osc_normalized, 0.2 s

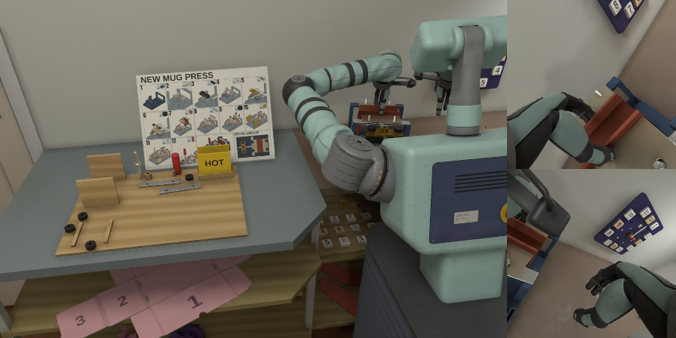R 450 -159 174, 0 0 -100, 77 -64 0, 34, tips 13 16 104, 18 62 105, 3 63 106. L 590 -34 127, 1 0 -100, -96 28 -1, 52, tips 14 -5 104, 18 -69 105, 4 -69 105. Base. Camera -576 515 688, 84 -8 -54, -12 -99 -3

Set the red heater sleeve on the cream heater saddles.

[0.000, 0.000, 0.000, 0.000, 0.000, 0.000, 0.16, 0.000, 0.000, 0.000, 0.000, 0.000, 0.000, 0.000, 0.000, 0.000, 0.000, 0.000, 0.000, 0.000, 0.000, 0.000, -0.52, -0.006, 0.010, 0.000, 0.000, -0.029, 0.000, 0.000, -0.035, 0.000, 0.000, 0.000, 0.000]
